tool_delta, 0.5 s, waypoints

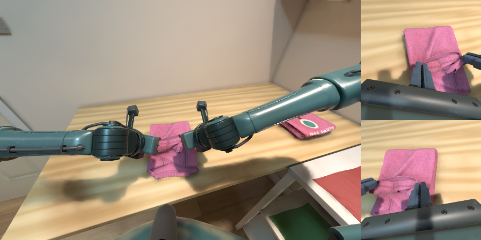R 30 351 332, -29 73 62, 91 0 42, 3. L -100 352 315, 19 73 66, 96 -1 -27, 3. Base. Camera 1204, 0 63 78, 100 0 0

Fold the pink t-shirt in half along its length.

R486496500500501500503 L486504500499500500497
